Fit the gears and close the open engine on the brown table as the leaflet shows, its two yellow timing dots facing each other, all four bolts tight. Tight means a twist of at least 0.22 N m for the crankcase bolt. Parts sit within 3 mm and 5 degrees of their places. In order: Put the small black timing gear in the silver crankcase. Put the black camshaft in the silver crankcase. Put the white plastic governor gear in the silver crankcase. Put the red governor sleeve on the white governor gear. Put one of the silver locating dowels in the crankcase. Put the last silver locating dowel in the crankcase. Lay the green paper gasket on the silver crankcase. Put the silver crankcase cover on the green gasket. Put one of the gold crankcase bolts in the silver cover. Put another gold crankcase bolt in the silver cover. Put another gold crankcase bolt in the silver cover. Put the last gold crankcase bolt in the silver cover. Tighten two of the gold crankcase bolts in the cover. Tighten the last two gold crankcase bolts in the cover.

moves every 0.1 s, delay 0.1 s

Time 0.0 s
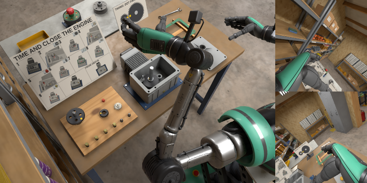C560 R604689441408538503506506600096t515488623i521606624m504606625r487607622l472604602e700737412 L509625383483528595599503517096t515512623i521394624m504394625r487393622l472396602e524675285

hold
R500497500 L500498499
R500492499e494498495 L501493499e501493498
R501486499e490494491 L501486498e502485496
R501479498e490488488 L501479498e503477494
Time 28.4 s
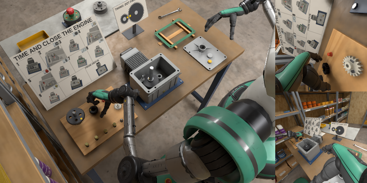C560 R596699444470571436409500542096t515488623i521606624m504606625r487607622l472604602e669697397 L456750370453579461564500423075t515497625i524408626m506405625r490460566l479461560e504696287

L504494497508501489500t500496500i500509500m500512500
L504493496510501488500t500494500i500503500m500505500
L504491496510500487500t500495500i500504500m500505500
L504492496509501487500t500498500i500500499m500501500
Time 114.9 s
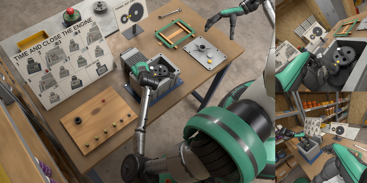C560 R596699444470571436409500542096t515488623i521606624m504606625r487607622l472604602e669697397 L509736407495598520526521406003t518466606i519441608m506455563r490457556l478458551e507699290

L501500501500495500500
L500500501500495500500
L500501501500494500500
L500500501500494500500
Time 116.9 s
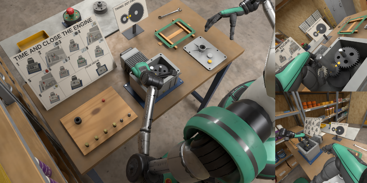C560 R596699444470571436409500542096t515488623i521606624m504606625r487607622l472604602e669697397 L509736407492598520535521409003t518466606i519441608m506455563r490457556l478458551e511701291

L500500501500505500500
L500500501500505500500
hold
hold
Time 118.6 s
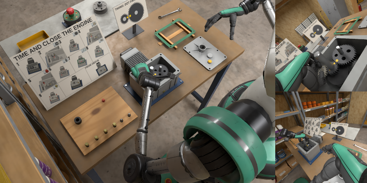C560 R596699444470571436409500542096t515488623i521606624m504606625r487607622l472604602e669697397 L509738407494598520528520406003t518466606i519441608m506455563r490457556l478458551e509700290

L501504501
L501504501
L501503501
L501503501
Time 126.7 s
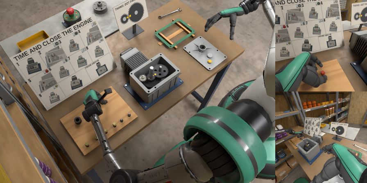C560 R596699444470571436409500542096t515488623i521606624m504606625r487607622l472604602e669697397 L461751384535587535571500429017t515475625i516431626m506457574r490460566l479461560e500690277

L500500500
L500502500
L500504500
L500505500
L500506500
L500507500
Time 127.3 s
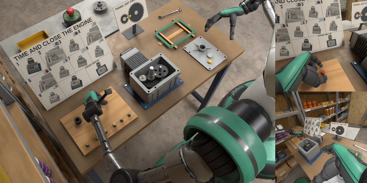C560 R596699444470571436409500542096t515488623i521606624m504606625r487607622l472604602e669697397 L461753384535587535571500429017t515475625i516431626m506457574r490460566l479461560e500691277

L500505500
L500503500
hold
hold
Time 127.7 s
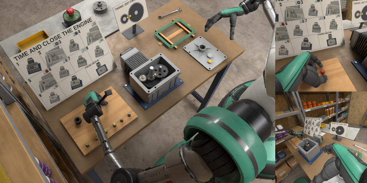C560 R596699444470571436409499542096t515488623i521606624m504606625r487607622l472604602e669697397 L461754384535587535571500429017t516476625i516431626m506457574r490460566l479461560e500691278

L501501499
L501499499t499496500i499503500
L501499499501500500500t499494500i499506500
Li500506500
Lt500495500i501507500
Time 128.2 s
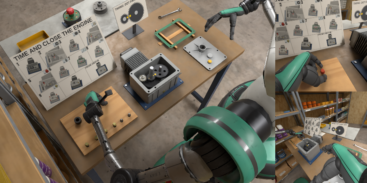C560 R596699444470571436409500542096t515488623i521606624m504606625r487607622l472604602e669697397 L461754384535587535571500429012t515472625i515434626m507457574r490460566l479461560e501691277

Lt500495500i501506500
Lt500495500i501506500
Lt500495500i501506500
Lt500499499i500503499
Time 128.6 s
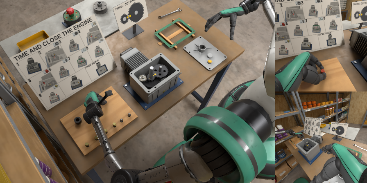C560 R596699444470571436409500542096t515488623i521606624m504606625r487607622l472604602e669697397 L461754384535586536571500429002t515466625i516441626m507456574r490460566l479461560e501691277

Lt500494498i500506498m500500499r500500499l500500499
L500498500t501490496i501509496m500500497r500500497l500500497
L500496500t501490497l501500497
L499492500i502509497m500500497r500500497
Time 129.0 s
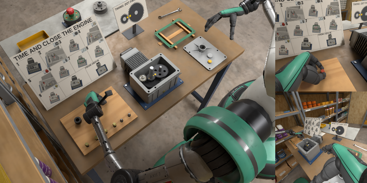C560 R596699444470571436409500542096t515488623i521606624m504606625r487607622l472604602e669697397 L462754384535586536571500429000t515465624i516443625m507456572r490460564l479461558e500691277

L501489500m500500497r500500497l501499498
L502484501m500500497r500500497l501500498
L507479503m500500497r500500497l500500498
L512473505m500500497r500500497l500500498
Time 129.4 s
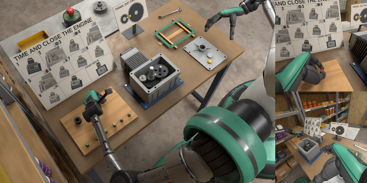C560 R596699444470571436409500542096t515488623i521606624m504606625r487607622l472604602e669697397 L462750384535586536571500429000t515464624i517444625m507456569r490460561l479460556e500690276

L521468509500501500500t501494499i500505499m500500497l500500498
L528464512i500506498m500500497r500499498l500499498
L532462514t501493498i501508497m500499498
L532463514t501492498i501509497m500499498l500499499
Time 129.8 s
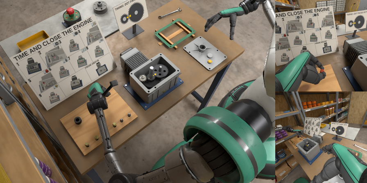C560 R596699444470571436409500542096t515488623i521606624m504606625r487607622l472604602e669697397 L469738387535587536570501429000t515465624i516443626m507456565r491460558l479460553e499688273

L533466515500501500500t501491497r499499499l500499499
L535471516
L538480517500501499500m500500499l500499499e502505513
L540488518500501499500t501492498r500499499
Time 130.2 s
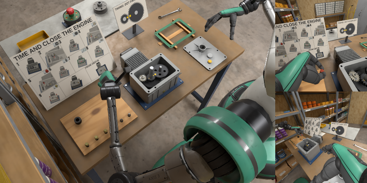C560 R596699444470571436409500542096t515488623i521606624m504606625r487607622l472604602e669697397 L484723394535587535570501429000t515464624i516444626m507455564r490458557l478458552e499689276

L542497519
L542503518500501500500t501494498i501507497r500499499
L537508516t501495498i501506498m500500501r500500501l501501501
L531513514500501500500t501496499i501504499m500501502r500500502l501501502
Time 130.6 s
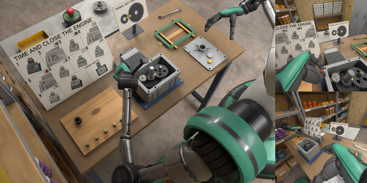C560 R596699444470571436409500542096t515488623i521606624m504606625r487607622l472604602e669697397 L501722402536586535569500428000t515465624i516444625m507455563r490457556l478458551e503695283

L523514510m500501503r500501503
L514510506m500501503l500501502
L507506502r500500502
hold
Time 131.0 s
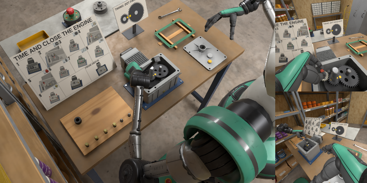C560 R596699444470571436409500542096t515488623i521606624m504606625r487607622l472604602e669697397 L509727406536586535569500427000t515465624i516443626m507456566r490459559l479459553e506698286

hold
hold
L500500500
L500502501
L500504501
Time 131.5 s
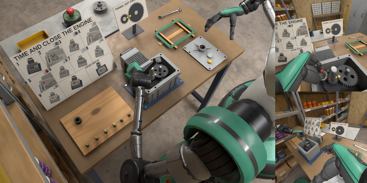C560 R596699444470571436409500542096t515488623i521606624m504606625r487607622l472604602e669697397 L509727406536586535569500427000t515465624i516443626m507456567r490458560l478460554e507698286

L501506501
L501506500
L501505500501500500500
L501504500
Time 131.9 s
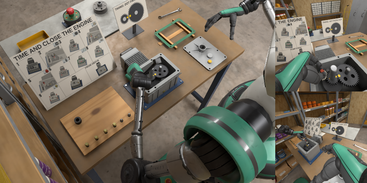C560 R596699444470571436409500542096t515488623i521606624m504606625r487607622l472604602e669697397 L510730406536586535569500427000t515465624i516443626m507456567r490458560l478460554e507698286

L500504500
hold
L500502500
hold
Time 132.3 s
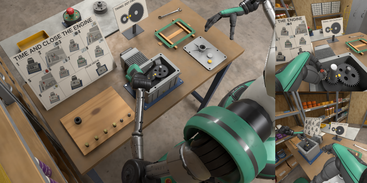C560 R596699444470571436409500542096t515488623i521606624m504606625r487607622l472604602e669697397 L510731407536586535569501427000t515465624i516443626m507456567r490458560l478460554e508699286

L501501500
L500501500
hold
L500501500
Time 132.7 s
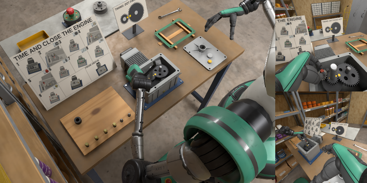C560 R596699444470571436409500542096t515488623i521606624m504606625r487607622l472604602e669697397 L510732407536586535569501427000t515465624i516443626m507456567r490458560l478460554e508699286

hold
hold
hold
hold
L500501499
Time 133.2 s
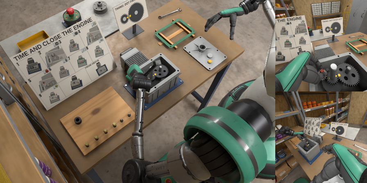C560 R596699444470571436409500542096t515488623i521606624m504606625r487607622l472604602e669697397 L510732407536586535569501427000t516465624i516443626m507456567r490458560l478460554e508699286

hold
L500502499
hold
L500503500t501495499i500506498m500500501
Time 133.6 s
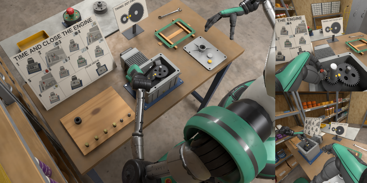C560 R596699444470571436409500542096t515488623i521606624m504606625r487607622l472604602e669697397 L510732407536586536569501427000t516465624i516443626m507456567r490458560l478460554e508699286

L500499500t501494498m500499500r500500499
Li501507498l500500499
Lm500500498
Lr500500499
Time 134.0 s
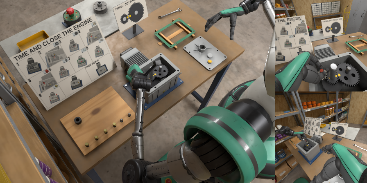C560 R596699444470571436409500542096t515488623i521606624m504606625r487607622l472604602e669697397 L510732407536586535569501427000t516464624i516443626m507455567r490458559l478460554e508699286

hold
hold
Lt500497499i500504498m500500501
L500499500r500500501l501500501
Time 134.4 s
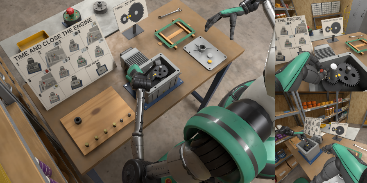C560 R596699444470571436409500542096t515488623i521606624m504606625r487607622l472604602e669697397 L510732407536586535569501427000t516464624i516444626m507456565r490458559l478460553e508699286

Lm500500502
L501498500
hold
L500500500
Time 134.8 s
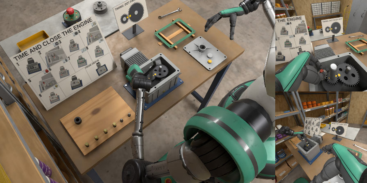C560 R596699444470571436409500542096t515488623i521606624m504606625r487607622l472604602e669697397 L510731407536586535569501427000t516465624i516444625m507456568r490458560l479460554e508699286

L500501500
hold
L500501500
L500502500
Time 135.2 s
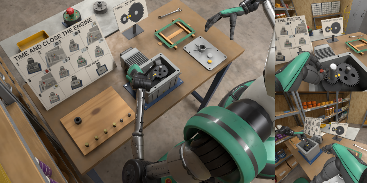C560 R596699444470571436409500542096t515488623i521606624m504606625r487607622l472604602e669697397 L510732407536586535569501427000t516465624i516444625m507456568r490458560l479460554e508699286

hold
L500502499
L500502499
L500500500
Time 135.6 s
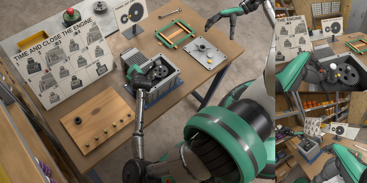C560 R596699444470571436409500542096t515488623i521606624m504606625r487607622l472604602e669697397 L510732407536586536569501427000t516464624i516443625m507456568r490458560l479460554e508699286

Lt500496499i501505499
L500500499
hold
hold
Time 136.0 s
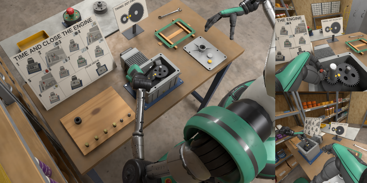C560 R596699444470571436409500542096t515488623i521606624m504606625r487607622l472604602e669697397 L510732407536586535569501427000t516464624i516443626m507456568r490458560l479460554e508699286

hold
Lt500496499m500500499
Lt500495499i501507498r500500499l500500499
L500499500t500494498m500500498
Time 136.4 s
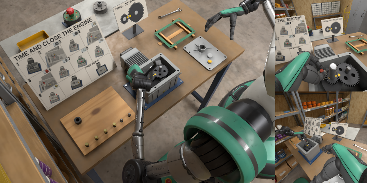C560 R596699444470571436409500542096t515488623i521606624m504606625r487607622l472604602e669697397 L510732407536586535569501427000t516464624i516443626m507456567r490458560l479460554e508699286

L500498500t500493498i501508497m500499498r500499498l500499498
L499497500i501508497m500499498r500499498
Lt500496499i500505498
Lt500497499i500503499m500501501r500500501l500500501
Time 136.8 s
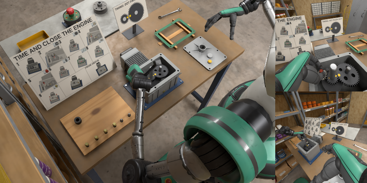C560 R596699444470571436409500542096t515488623i521606624m504606625r487607622l472604602e669697397 L510732407536586535569501427000t515464624i516445625m507455565r490457557l478459552e508699286

L500500500r500501502
Lt500499500m500501502l501501502
L500500500t500501501i500498501m499500509r500502508l501502507
Lt500499501i500501501m499500508
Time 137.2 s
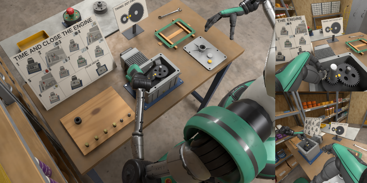C560 R596699444470571436409500542096t515488623i521606624m504606625r487607622l472604602e669697397 L510732407536586535569501427000t515461624i517447624m507457569r490459561l479460555e508699286

Lt500498501
Lt500496500i500503500l500500501
Lt500498500
Lt500495498i501506498m500500499r500500498l500500499
L500498500t500492497i501509497m500500497r500500497l500500497
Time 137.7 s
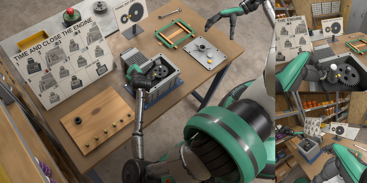C560 R596699444470571436409500542096t515488623i521606624m504606625r487607622l472604602e669697397 L510732407536586535569501427000t515460625i516447626m506456574r490460566l479461560e508699286

L500496500t501491497l501500497
L500492500i502509497m500500497r500500497l501500497
L500489500499500501500m500500497
L500483500497501503500t501496498i501504498m500500499
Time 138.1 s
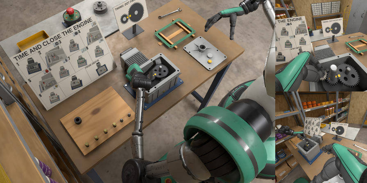C560 R596699444470571436409500542096t515488623i521606624m504606625r487607622l472604602e669697397 L510730407536586535569501427000t515459624i517449625m506456570r491460562l479461556e508699287

L500477500495501506500t500506500i499493500m500500502r500500502l500500501
L497475500493502508500t500514500i498483500m500500505r499499503l500500502
L493477499492502509500t500515500i498483500r499499503
L485481496491502510500t500511500r500500502l500500502
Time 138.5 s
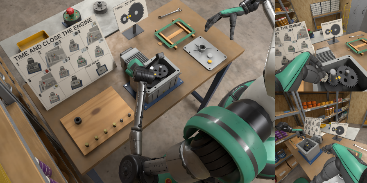C560 R596699444470571436409500542096t515488623i521606624m504606625r487607622l472604602e669697397 L509722406531591529568501426001t515465624i516442625m506456572r490460564l479461557e505697290

L478485493490502511500l500500502
L475489492490502510500
L477491493492502509500
L482493494494501507500
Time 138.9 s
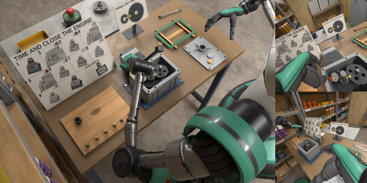C560 R596699444470571436409500542096t515488623i521606624m504606625r487607622l472604602e669697397 L501716404518597516566500424017t515476624i515431625m506456574r490460566l479461559e500692294

L487495496495501506500
L493498498
hold
hold
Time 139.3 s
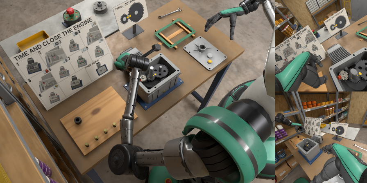C560 R596699444470571436409500542096t515488623i521606624m504606625r487607622l472604602e669697397 L495714401511599509564500423018t515476624i515431625m506456574r490460566l479461559e498689296

hold
Li500499501
Lt499506502i499492502
Lt499519502i499480501
Lt500527500i500474499
Lt501528497i501476497
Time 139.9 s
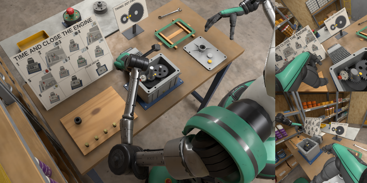C560 R596699444470571436409500542096t515488623i521606624m504606625r487607622l472604602e669697397 L495714401511599509564500423038t514489626i514416627m506456574r490460566l479461559e498689296

Lt501519497i501483497
hold
hold
hold
L502501500500500501500
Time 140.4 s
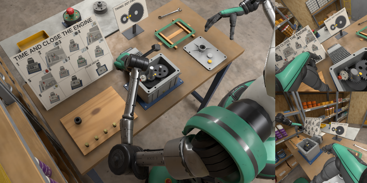C560 R596699444470571436409500542096t515488623i521606624m504606625r487607622l472604602e669697397 L495714401511599509564500423072t515512623i515394624m506456574r490460566l479461559e498689296

L504503500500500503500t500497501i500503501
L507507499500500507500t500492502i500508502
L510511499500499510500t500489501i500511501
L512514499499499512500t500488500i500512500
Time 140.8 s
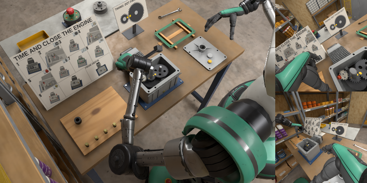C560 R596699444470571436409500542096t515488623i521606624m504606625r487607622l472604602e669697397 L497716401504600509564504423064t515507624i515400625m506456574r490460566l479461559e499690296

L513515500499498513500t500491498i500512493
L513516500499498514500t500491492i500513485
L514517500500498514500t500488485i500511484
L511517500500498514500t500490485i501510490
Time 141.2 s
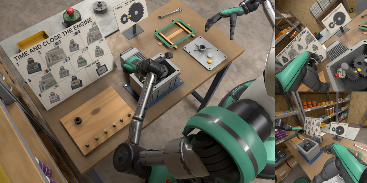C560 R596699444470571436409500542096t515488623i521606624m504606625r487607622l472604602e669697397 L501722401488599507565513425043t516494622i516417618m506456574r490460566l479461559e501693297

L509516501500498513500t501490490i502510497
L507516502499497512500t501489495i501510499e507505509
L506515502499497511500t501490499i501508500
L503512501500498509500t501490500i500505500
